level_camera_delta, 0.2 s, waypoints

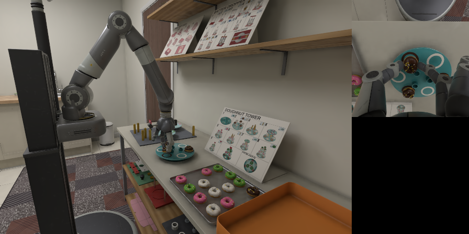R -53 407 949, 0 100 0, -45 0 89, 34, tips 0 -29 176, 30 122 159, 0 28 178, -30 119 162. Base. Camera 1246, 0 24 97, 100 0 0

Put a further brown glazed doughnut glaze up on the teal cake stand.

R501513499501500500499t500501500i500501499m500499500r500504496 B500500500
